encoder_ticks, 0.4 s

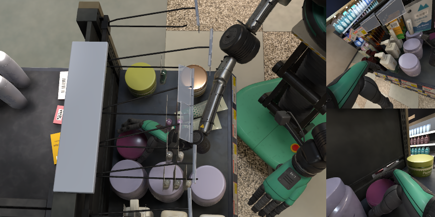R joints 67 -3 -47 36 -29 -85 146, 731 -201 50, 78 -26 -57, -19 -97 17, 96, tips 15 -9 124, 21 101 126, 4 102 125, -13 97 122, -28 97 106. L joints 96 36 -59 84 63 -97 39, 572 171 268, 0 0 -100, -100 0 0, 96, tips 15 12 123, 21 -106 124, 4 -106 125, -13 -107 122, -28 -104 102. Torso joints 371. Camera 827 155 1309, -18 -28 -94, -74 67 -6
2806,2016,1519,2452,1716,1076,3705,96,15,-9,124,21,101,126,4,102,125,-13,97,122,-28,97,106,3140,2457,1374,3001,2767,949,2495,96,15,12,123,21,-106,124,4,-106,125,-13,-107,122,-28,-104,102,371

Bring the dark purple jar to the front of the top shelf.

2805,2017,1520,2453,1717,1076,3704,77,16,17,127,20,84,127,4,91,125,-12,93,122,-27,94,108,3140,2456,1373,3000,2767,949,2494,96,15,12,123,21,-106,124,4,-106,125,-13,-107,122,-28,-104,102,371
